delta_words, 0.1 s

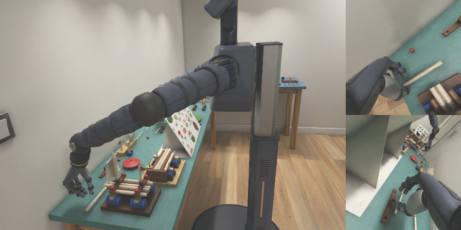R -111 544 1461, -3 98 -18, -17 -18 -97, 28, tips 15 25 125, 24 68 125, 7 68 125, -10 40 66, -21 39 60. L -368 550 739, 31 95 -9, 91 -33 -25, 21, tips 15 -29 124, 24 -65 125, 6 -65 125, -10 -40 66, -21 -39 60. Base. Camera 620, -2 33 94, 100 7 0

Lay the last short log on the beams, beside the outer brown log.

R right 0t500500500i500500500r500500500l500500500 L right 1 down 5t500500500r500500500l500500500 B500500500
